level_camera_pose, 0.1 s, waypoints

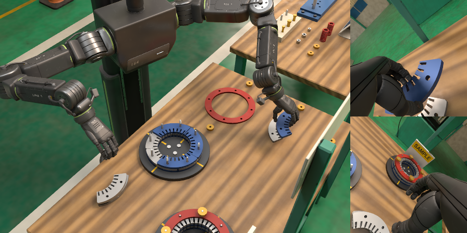R -220 935 764, 0 100 0, 79 0 -62, 54, tips 13 6 105, 17 73 105, 4 72 106, -11 72 102, -23 75 92. L 395 1070 992, 0 100 0, -92 1 38, 40, tips 13 -13 105, 17 -66 105, 3 -66 105, -10 -68 102, -23 -70 92. Base. Camera 1172, -1 72 69, 100 1 0
R445734441500600500579500438054t500500500i500500500m500500500r500500500l500500500 L599768498500600500408501538040t500500500i500500500m500500500r500500500l500500500 B500500500

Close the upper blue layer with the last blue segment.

R445734441500600500578500437055i500501500m500501500l500499500 L579765490500600500403500525026t501474494i500516497m500510498r500502500l500499501
